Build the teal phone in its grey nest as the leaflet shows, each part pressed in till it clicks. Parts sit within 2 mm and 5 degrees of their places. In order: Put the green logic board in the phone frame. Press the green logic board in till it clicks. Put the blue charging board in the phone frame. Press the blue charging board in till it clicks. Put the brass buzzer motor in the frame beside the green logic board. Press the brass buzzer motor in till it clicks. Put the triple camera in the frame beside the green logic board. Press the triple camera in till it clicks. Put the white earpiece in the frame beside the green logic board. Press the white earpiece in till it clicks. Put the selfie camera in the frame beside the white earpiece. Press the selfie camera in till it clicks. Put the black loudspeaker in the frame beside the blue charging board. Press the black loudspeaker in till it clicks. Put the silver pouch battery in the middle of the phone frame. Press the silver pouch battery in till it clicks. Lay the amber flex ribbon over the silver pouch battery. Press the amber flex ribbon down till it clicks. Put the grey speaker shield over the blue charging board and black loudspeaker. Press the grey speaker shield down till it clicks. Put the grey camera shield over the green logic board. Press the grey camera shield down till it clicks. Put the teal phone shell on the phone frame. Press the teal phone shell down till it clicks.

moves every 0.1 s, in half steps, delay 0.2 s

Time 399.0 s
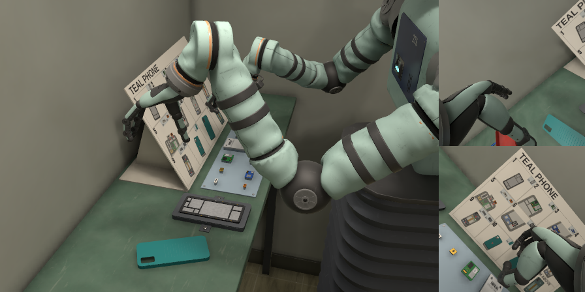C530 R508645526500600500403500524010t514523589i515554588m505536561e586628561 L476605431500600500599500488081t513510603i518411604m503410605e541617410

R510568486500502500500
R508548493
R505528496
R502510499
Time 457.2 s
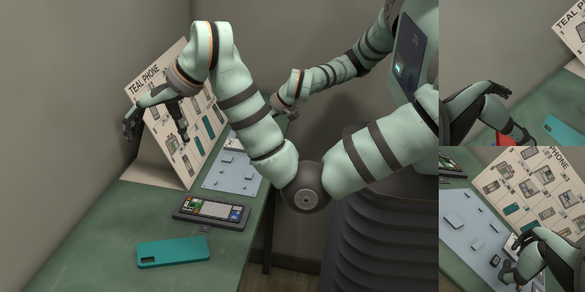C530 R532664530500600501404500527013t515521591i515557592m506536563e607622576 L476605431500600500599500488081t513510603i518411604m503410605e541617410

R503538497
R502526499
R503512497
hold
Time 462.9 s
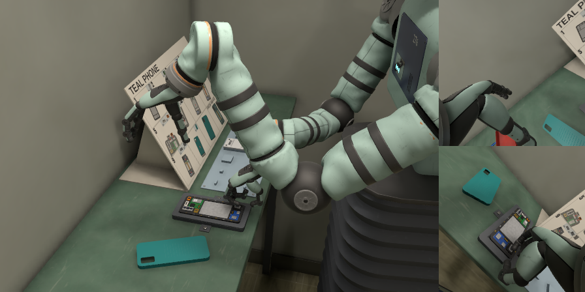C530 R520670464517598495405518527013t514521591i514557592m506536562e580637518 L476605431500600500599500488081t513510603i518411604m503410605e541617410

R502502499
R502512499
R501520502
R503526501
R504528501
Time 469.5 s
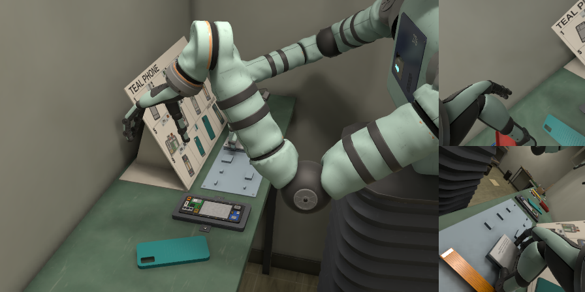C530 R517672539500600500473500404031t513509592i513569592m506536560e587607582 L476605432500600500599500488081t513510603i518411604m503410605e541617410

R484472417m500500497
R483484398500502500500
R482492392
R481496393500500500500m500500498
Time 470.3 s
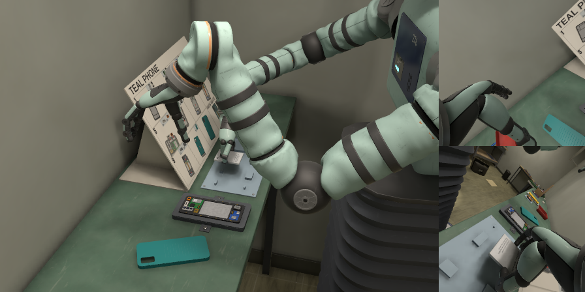C530 R510665501500600500473501404031t513509592i513569592m506537554e569611567 L476605431500600500599500488081t513510603i518411604m503410605e541617410

R481496394
R482498396e462512418
R485506406e470514417
R488514422
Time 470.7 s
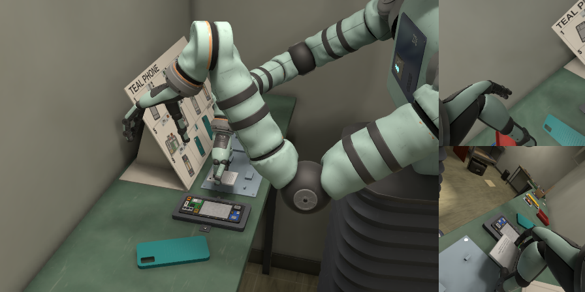C530 R506665481501600500473501404031t513509592i513569592m506537553e561613555 L476605431500600500599500488081t513510603i518411604m503410605e541617410

R494524451
R499528479
R501518496
hold
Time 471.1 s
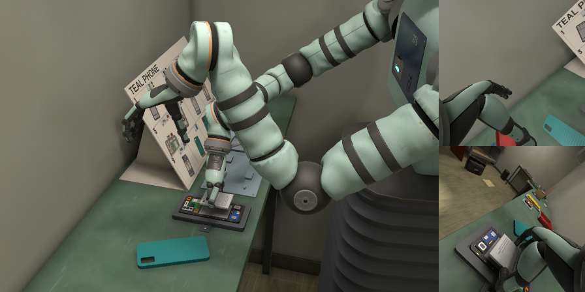C530 R503668464501600501473501404031t513509592i513569592m506537553e556615540 L476605431500600500599500488081t513510603i518411604m503410605e541617410

hold
hold
hold
hold
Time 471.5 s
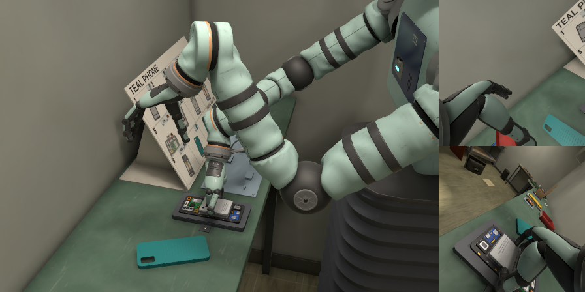C530 R502671463500600500473500404031t513509592i513569592m506537553e556616538 L476605431500600500599500488081t513510603i518411604m503410605e541617410

R503496501
hold
R503496501
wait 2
R502500499497498499500
R499502498
R499502498
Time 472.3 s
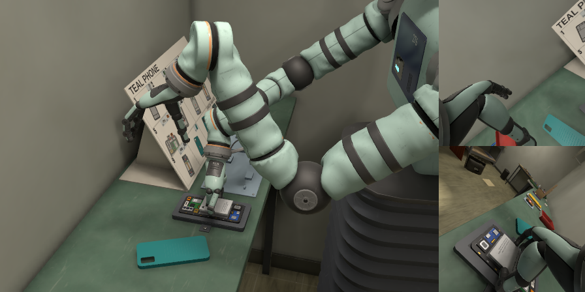C530 R502671464500600500473500404031t513509592i513569592m506537553e557616538 L476605431500600500599500488081t513510603i518411604m503410605e541617410

R502500499499500498500
hold
Rt500506499i501494499
Rt500502500i500498500
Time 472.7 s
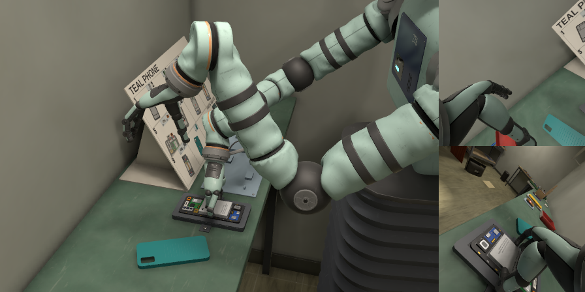C530 R502672463502600499474499404031t513509592i513569592m506537553e557616537 L476605431500600500599500488081t513510603i518411604m503410605e541617410

R503494501t500499501i500500501
R502488499i500501502
R502484499t501498503i500502503
R503480501
R503478503503500501500t500502499i500499500m499499509
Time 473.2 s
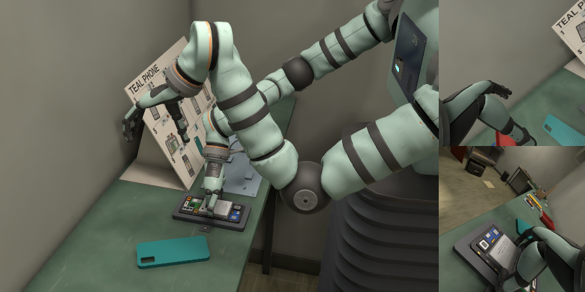C530 R502671463502600499474499404034t513508593i512571594m506537553e556616538 L476605431500600500599500488081t513510603i518411604m503410605e541617410

R505484515512500498500t500506497i501495498m500499508
R509490527522500497500t499500498i500499497m500500508
R510500528524500496500t499500499i500501500
R508508525520500495500t500502499i500499500m500500501
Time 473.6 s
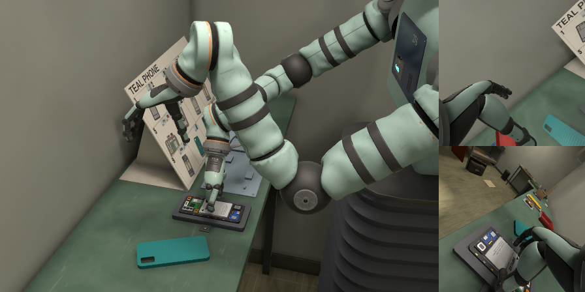C530 R503668466502600505473506404030t513510592i513569594m505536560e554613540 L476605431500600500599500488081t513510603i518411604m503410605e541617410

R505506515t500501498i500499498
R504500505504500499500t500501500i500498499
Rt500504500i501494497m500500498
Rt500499500i500500499m500500501
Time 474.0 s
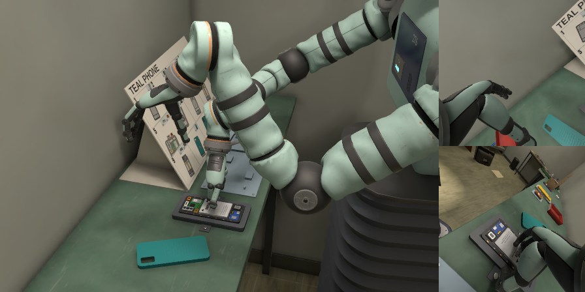C530 R504669470505599516474517405029t513511591i513569593m506537562e553611540 L476605431500600500599500488081t513510603i518411604m503410605e541617410

R502498499i500501499m500500501
R502506499
R502516499
R502522499
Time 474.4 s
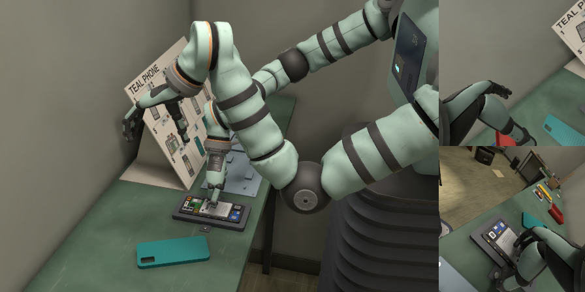C530 R504669470505598517474518405028t513511591i513567591m505536562e553611540 L476605431500600500599500488081t513510603i518411604m503410605e541617410

R503528501
R506530504i499504503
R506530506i499506505
hold
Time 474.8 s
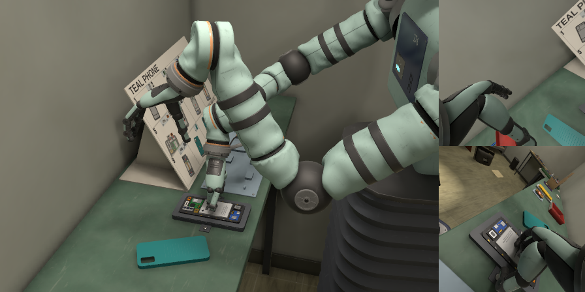C530 R503672470504599515474516405028t513510591i514565588m505536563e554612538 L476605431500600500599500488081t513510603i518411604m503410605e541617410

R506526506i498508507
R506524506i498509508
hold
Ri498510509
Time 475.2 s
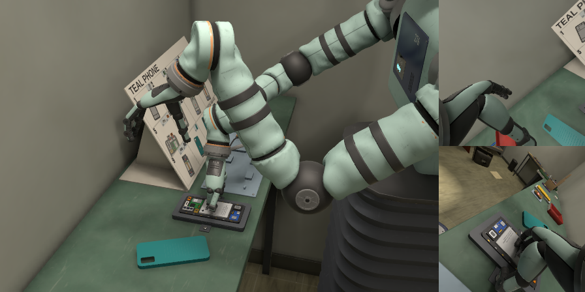C530 R503672469504599513473514405028t513510591i514564586m505536563e554613539 L476605431500600500599500488081t513510603i518411604m503410605e541617409

Ri498511508
Ri498512508
Ri498513507
hold
Ri498514507
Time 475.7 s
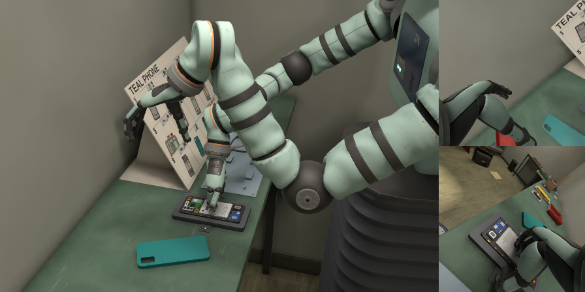C530 R504672470504599513473513405028t513510591i514564589m505536563e554613539 L476605431500600500599500488081t513510603i518411604m503410605e541617409

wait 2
Ri498515507
R504516507
R504490507
R506470523506500498500t500503499i500498503
R510458556500502500500t501509500i501491499
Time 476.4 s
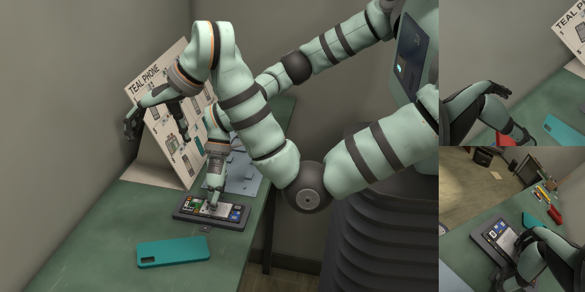C530 R504671470504599514474514405029t513510591i513567591m505536563e554613539 L476605431500600500599500488081t513510603i518411604m503410605e541617409

R518460585499502503500t501512499i501487496
R524478602496502501500t501511500i501493498
R524492610496502501500i501494499
R521496611496502501500t501504500i501495500
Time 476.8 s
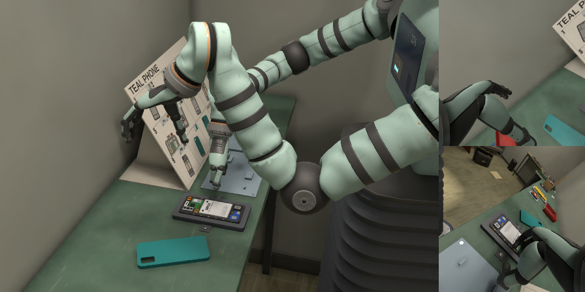C530 R506664484503599513472514405018t514519591i514562592m505536563e557610552 L475605431500600500599500488081t513510603i518411604m503410605e541617410

R518498610496502499500i501495500
R519500607496502499500t499494499i500497499
R519500607494502502500t499498499i500495498m500500498
R519498607494502502500t499500500i500499500m499500500
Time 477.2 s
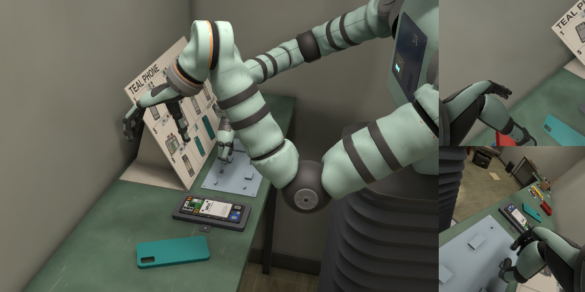C530 R510664508503600509471510405010t515524591i515556592m505536563e569608569 L476605431500600500599500488081t513510603i518411604m503410605e541617410

R521498607496502501500t500503501
R521498607496502501500t501501501i500501501m500500501
R518496604496502501500t500502499i500497499m500500499
R516496596496502501500t501501500i500499500m501500500
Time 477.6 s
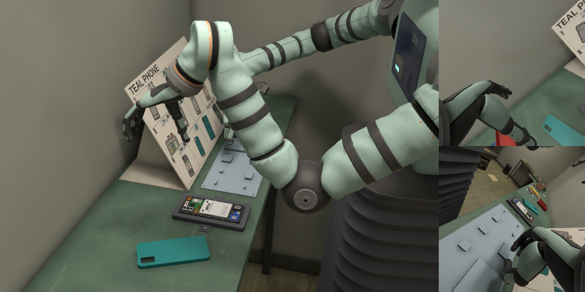C530 R514664532501600505469505405010t514523591i515554591m505536562e582604581 L476605432500600500599500488081t513510603i518411604m503410605e541617410

R513500576496502499500t500501500i499500500
R511502551i500501500m500500501
R508502529500500500500i500501500
hold
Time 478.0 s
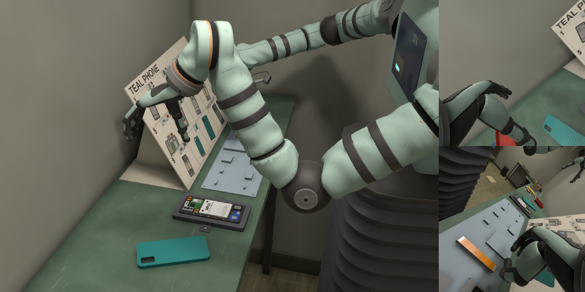C530 R517664551501600501468501405008t514524591i515554591m506536562e590600587 L476605432500600500599500488081t513510603i518411604m503410605e541617410

R502498499
hold
hold
hold
hold
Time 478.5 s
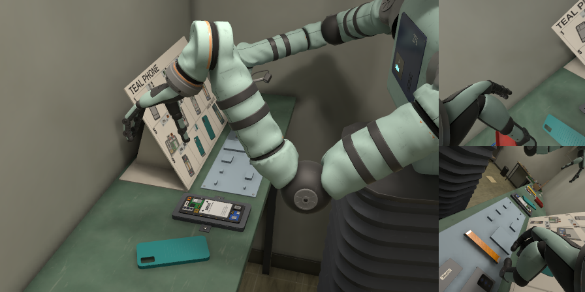C530 R518664554501600501468501405008t514524591i515554591m505536562e591600587 L476605432500600500599500488081t513510603i518411604m503410605e541617410

hold
R501496496
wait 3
R501518497
R501538497498502501500
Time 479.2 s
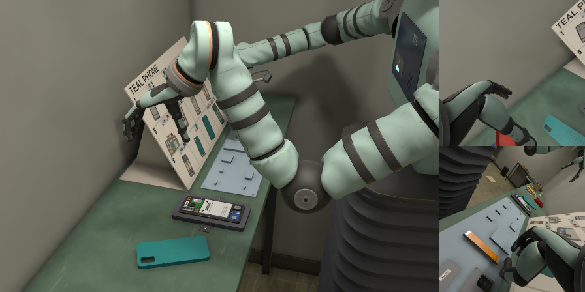C530 R518664553501600501468501405008t514524591i515554591m505536562e591600587 L476605432500600500599500488081t513510603i518411604m503410605e541617410

R501540496
R501532497
R503516497
hold
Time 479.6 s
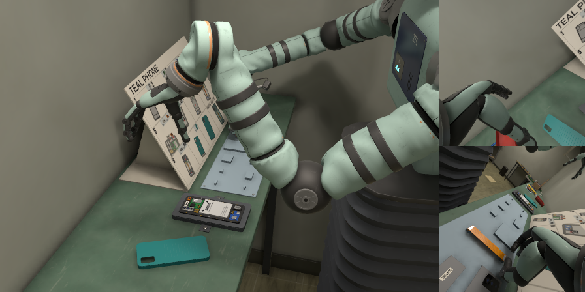C530 R517671553500600500467500406008t514524591i515554591m505536562e591604585 L476605432500600500599500488081t513510603i518411604m503410605e541617410

R501498497
Rt500503500i500498501
Rt500505500i500495501
Ri500495500
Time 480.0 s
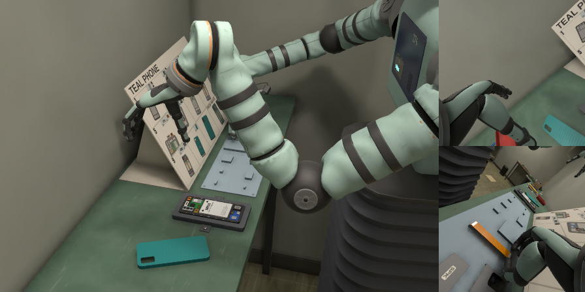C530 R517674553500600500467500406008t514524591i515554591m505536562e590606584 L476605432500600500599500488081t513510603i518411604m503410605e541617410

Ri501494500
Rt500497500i501494500
Rt500498499i500498499
Rt501502498i501497497m500500498
